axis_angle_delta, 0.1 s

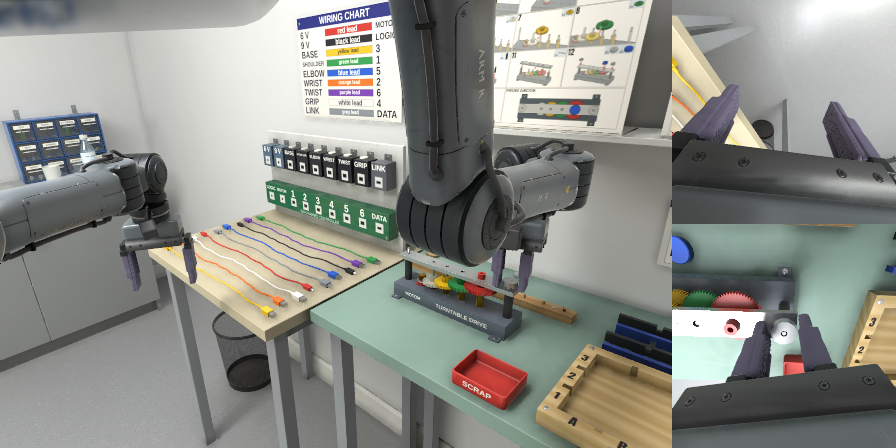R 315 -517 886, 0 0 -100, -70 -71 0, 33. L 481 108 896, 0 0 -100, 0 100 0, 94. Base. Camera -295 -109 1261, 93 -15 -35, -18 -98 -5

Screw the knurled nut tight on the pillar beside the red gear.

right position: 0.0 0.0 0.0; rotation: 0.00 0.00 1.00 10.0
left position: 0.0 0.0 0.0
base: 0.0 0.0 0.0
